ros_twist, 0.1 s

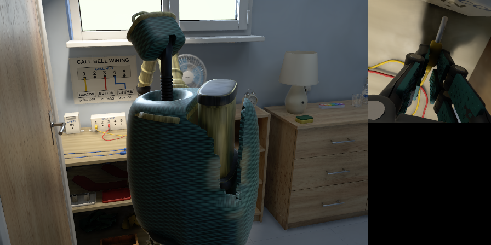R 451 -770 53, 1 -1 -100, -89 -46 0, 13. Base. Camera -283 1027 707, 24 -92 -32, -97 -25 -1

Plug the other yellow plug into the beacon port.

twist: {linear: {x: 0.010, y: -0.020, z: 0.002}, angular: {x: 0.00, y: 0.00, z: 0.00}}
gripper: {position: 0.000}
cmd_vel: {linear: {x: 0.000, y: 0.000}, angular: {z: 0.00}}
